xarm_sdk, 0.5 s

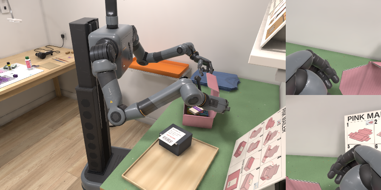R 630 -196 203, 17 75 -64, 97 -22 0, 25, tips 17 26 123, 25 67 124, 6 68 125, -13 40 67. L 590 198 196, 15 -68 -72, -98 -18 -3, 27, tips 17 -25 123, 25 -68 125, 6 -68 125, -13 -40 66. Base. Camera 461 -1123 741, -18 86 -49, 98 21 1
right.set_servo_cartesian([630.2, -196.0, 202.6, 179.8, -50.1, 77.2])
right.set_gripper_position(218)
right.move_thumb(17.0, 26.3, 123.3)
right.move_index(25.4, 67.2, 124.4)
right.move_middle(5.6, 67.7, 124.8)
right.move_ring(-13.1, 40.4, 66.5)
left.set_servo_cartesian([589.7, 198.4, 196.5, -177.8, -43.7, -80.9])
left.set_gripper_position(238)
left.move_thumb(16.7, -24.9, 123.3)
left.move_index(25.5, -68.5, 124.9)
left.move_middle(5.6, -68.1, 124.9)
left.move_ring(-13.1, -40.5, 66.3)
base.move(0.0, 0.0, 0.0)

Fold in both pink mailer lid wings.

right.set_servo_cartesian([629.9, -194.0, 202.3, 179.4, -49.7, 77.3])
right.set_gripper_position(219)
right.move_thumb(16.9, 25.4, 123.8)
right.move_index(25.3, 68.0, 124.7)
right.move_middle(5.6, 67.6, 124.8)
right.move_ring(-13.3, 40.4, 66.0)
left.set_servo_cartesian([623.7, 201.8, 206.3, -179.7, -49.6, -75.8])
left.set_gripper_position(243)
left.move_thumb(16.8, -24.6, 123.3)
left.move_index(25.3, -68.5, 124.9)
left.move_middle(5.6, -68.2, 124.9)
left.move_ring(-13.2, -40.5, 66.2)
